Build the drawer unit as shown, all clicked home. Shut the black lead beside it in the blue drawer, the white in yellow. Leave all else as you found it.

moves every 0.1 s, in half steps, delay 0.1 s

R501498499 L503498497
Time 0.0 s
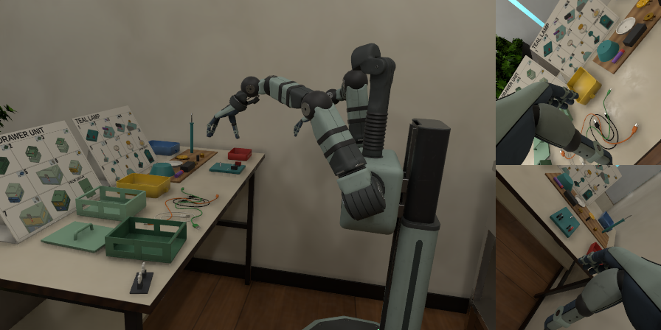C517 R573593681500600499404501527081t513490603i518589604m503590605r489590602e604528615 L485577594500600500596500472081t513510603i518411604m503411605r489410602e555542535

E510510
E533536
E565570
R501498496 E592598
E604611
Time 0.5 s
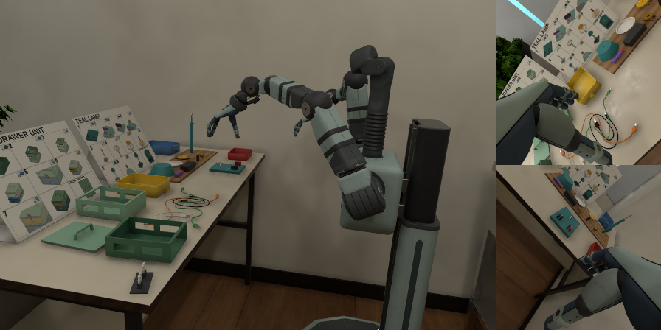C517 R573593681500600499404501527081t513490603i518589604m503590605r489590602e604528615 L485577594500600500596500472081t513510603i518411604m503411605r489410602e556542535

L500500497 E595602
E569574
hold
hold
hold
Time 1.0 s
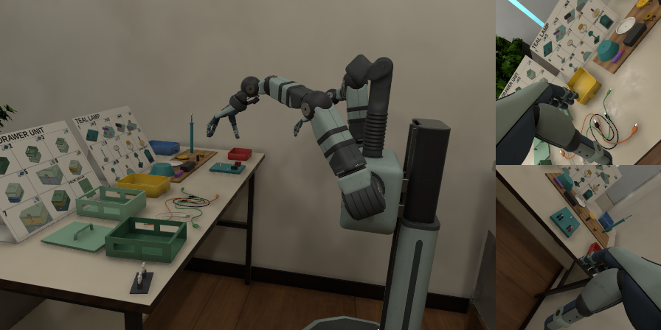C517 R573593681500600499404501527081t513490603i518589604m503590605r489590602e604528615 L485578594500600500596500472081t513510603i518411604m503411605r489410602e555542535

hold
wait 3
R501496498 L501496498
R501488498e499490502 L501488498e498492501
R501478498e499480502 L503478497e498480501
R501468498e499470502 L503470495e498470501
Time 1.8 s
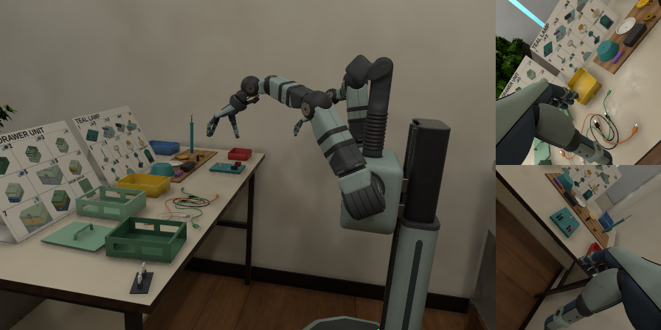C517 R573592681501600499404501527081t513490603i518589604m503590605r489590602e604526615 L485576594500600500596500472081t513510603i518411604m503411605r489410602e556540535

R501460498e499464502 L503462495e499464502
R501452498e501458502 L501452498e499460504
R501444498e502456499 L501444498e502460508
R501450498e502458499 L501450498e502460506
R501452498e501458502 L501452498e499460504
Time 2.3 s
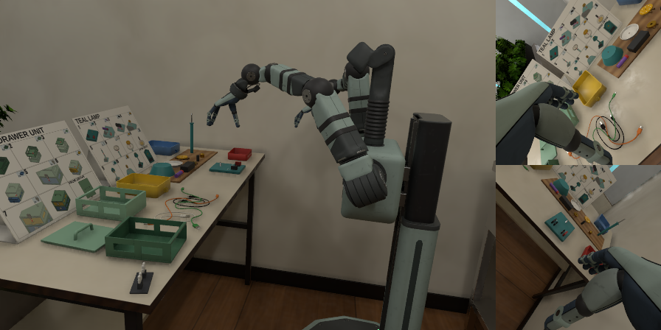C517 R573580681500600499404501527081t513490603i518589604m503590605r489590602e604515615 L485564594500600500596500472081t513510603i518411604m503411605r489410602e556529536

R501454498e499456502 L501454498e499460502
R501456498e499458502 L501456498e499460502
R503458497e499458502 L503460497e498460501
R503456497e499458502 L503458497e499460502
R501458498e499458502 L501458498e498460501
